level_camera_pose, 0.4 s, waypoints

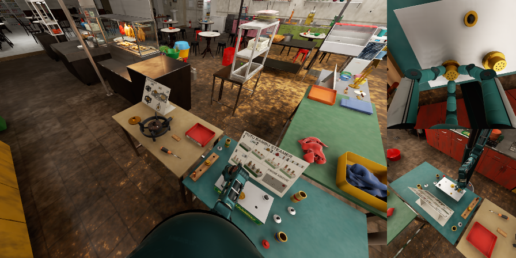R 222 852 327, 1 99 -11, 17 -11 -98, 31, tips 0 -23 151, 21 12 151, -21 12 152. Base. Camera 971, 0 72 69, 100 0 0
R556713332501599489517489402031t500500500i500500500m500500500 B500500500

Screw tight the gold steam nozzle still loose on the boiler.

R556713332500600500589500453029t500503499i500499500m500499500
